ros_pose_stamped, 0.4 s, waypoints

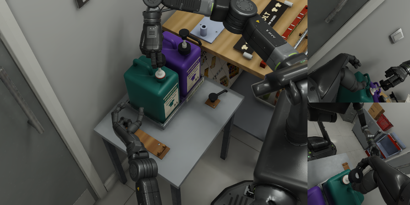R 557 -228 356, 1 0 -100, -34 94 0, 43, tips 16 17 124, 24 76 125, 6 75 126, -10 43 56, -22 42 51. L 562 -14 330, 13 -99 0, -99 -13 0, 50, tips 15 -14 124, 24 -79 126, 6 -80 126, -10 -40 66, -21 -39 60. Base. Camera 127 541 1397, 29 -47 -83, -91 -41 -8
right_pose: {position: {x: 0.5567, y: -0.2278, z: 0.3556}, orientation: {x: -0.172, y: 0.985, z: 0.000, w: 0.004}}
right_gripper: {position: 0.0429}
right_thumb: {thumb_x: 0.0155, thumb_y: 0.0173, thumb_z: 0.1244}
right_index: {index_x: 0.0242, index_y: 0.0756, index_z: 0.1253}
right_middle: {middle_x: 0.0064, middle_y: 0.0748, middle_z: 0.1255}
right_ring: {ring_x: -0.0101, ring_y: 0.0431, ring_z: 0.0558}
right_little: {little_x: -0.0219, little_y: 0.0420, little_z: 0.0506}
left_pose: {position: {x: 0.5616, y: -0.0135, z: 0.3302}, orientation: {x: 0.532, y: -0.467, z: 0.530, w: 0.467}}
left_gripper: {position: 0.0502}
left_thumb: {thumb_x: 0.0150, thumb_y: -0.0142, thumb_z: 0.1243}
left_index: {index_x: 0.0236, index_y: -0.0792, index_z: 0.1256}
left_middle: {middle_x: 0.0065, middle_y: -0.0795, middle_z: 0.1255}
left_ring: {ring_x: -0.0100, ring_y: -0.0403, ring_z: 0.0658}
left_little: {little_x: -0.0212, little_y: -0.0394, little_z: 0.0595}
base: {forward: 0.0000, left: 0.0000, turn_left: 0.000}

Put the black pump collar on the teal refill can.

right_pose: {position: {x: 0.5566, y: -0.2269, z: 0.2989}, orientation: {x: -0.167, y: 0.986, z: 0.001, w: 0.001}}
right_gripper: {position: 0.0280}
right_thumb: {thumb_x: 0.0167, thumb_y: 0.0356, thumb_z: 0.1210}
right_index: {index_x: 0.0229, index_y: 0.0664, index_z: 0.1240}
right_middle: {middle_x: 0.0064, middle_y: 0.0657, middle_z: 0.1233}
right_ring: {ring_x: -0.0104, ring_y: 0.0425, ring_z: 0.0561}
right_little: {little_x: -0.0214, little_y: 0.0416, little_z: 0.0509}
left_pose: {position: {x: 0.5622, y: -0.0143, z: 0.3293}, orientation: {x: 0.532, y: -0.467, z: 0.530, w: 0.467}}
left_gripper: {position: 0.0504}
left_thumb: {thumb_x: 0.0151, thumb_y: -0.0138, thumb_z: 0.1243}
left_index: {index_x: 0.0235, index_y: -0.0790, index_z: 0.1255}
left_middle: {middle_x: 0.0064, middle_y: -0.0793, middle_z: 0.1255}
left_ring: {ring_x: -0.0100, ring_y: -0.0402, ring_z: 0.0657}
left_little: {little_x: -0.0209, little_y: -0.0394, little_z: 0.0596}
base: {forward: 0.0000, left: 0.0001, turn_left: 0.000}
